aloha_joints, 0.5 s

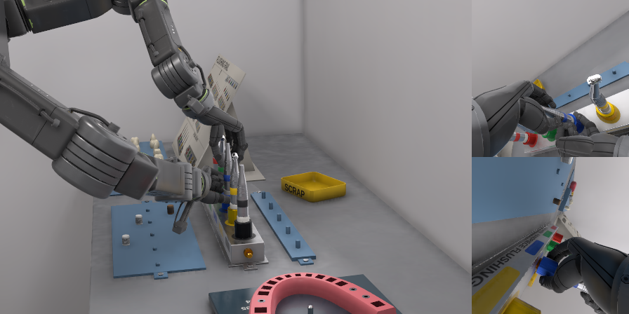R joints 57 36 -95 96 -35 -12 23, 544 9 57, 88 25 -41, -27 96 1, 21, tips 13 23 104, 21 59 106, 6 56 105, -9 35 48, -18 35 43. L joints 106 8 -126 98 64 -67 116, 540 7 136, 0 1 -100, -96 -27 0, 17, tips 13 -25 104, 18 -54 105, 3 -55 105, -11 -52 102, -24 -53 92. Torso joints 808. Base. Camera 329 -1433 514, 15 96 -25, 99 -16 -3
[1.859, 0.134, -2.202, 1.705, 1.112, -1.161, 2.028, 0.21, 0.013, -0.025, 0.104, 0.018, -0.054, 0.105, 0.003, -0.055, 0.105, -0.011, -0.052, 0.102, -0.024, -0.053, 0.092, 0.994, 0.620, -1.663, 1.682, -0.615, -0.209, 0.409, 0.27, 0.013, 0.023, 0.104, 0.021, 0.059, 0.106, 0.006, 0.056, 0.105, -0.009, 0.035, 0.048, -0.018, 0.035, 0.043, 0.808, 0.000, 0.000, 0.000]

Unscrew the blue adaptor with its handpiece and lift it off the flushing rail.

[1.796, 0.180, -2.126, 1.709, 1.053, -1.220, 1.985, 0.14, 0.013, -0.025, 0.104, 0.017, -0.050, 0.105, 0.003, -0.048, 0.105, -0.011, -0.043, 0.102, -0.023, -0.045, 0.092, 0.985, 0.628, -1.651, 1.677, -0.637, -0.173, 0.417, 0.29, 0.013, 0.022, 0.104, 0.020, 0.060, 0.106, 0.006, 0.057, 0.106, -0.009, 0.035, 0.048, -0.018, 0.034, 0.043, 0.809, 0.000, 0.000, 0.000]
